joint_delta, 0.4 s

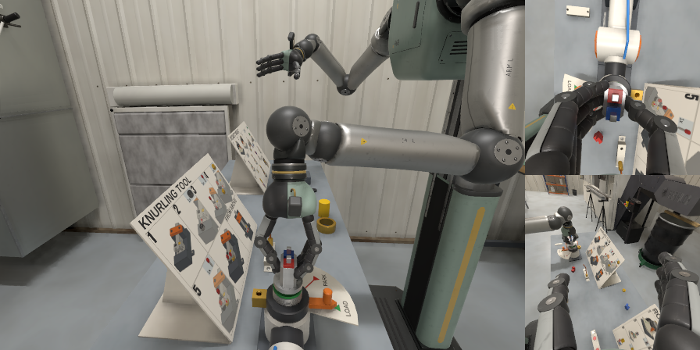R joints 21 48 -1 129 -66 2 149, 506 -120 505, 42 83 -37, 91 -37 21, 126, tips 0 -75 145, 23 74 147, 0 74 147, -23 74 147. L joints 2 25 2 99 31 -105 148, 457 493 176, -2 30 -95, 100 3 -1, 22, tips 0 23 144, 23 -14 147, 0 -18 146, -23 -13 146. Torso joints 918. Base. Camera 459 850 475, 11 -93 -35, -99 -11 -3

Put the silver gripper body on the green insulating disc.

L498498500497501507499485t500480492i500511496m500512495r500510496 B500500500
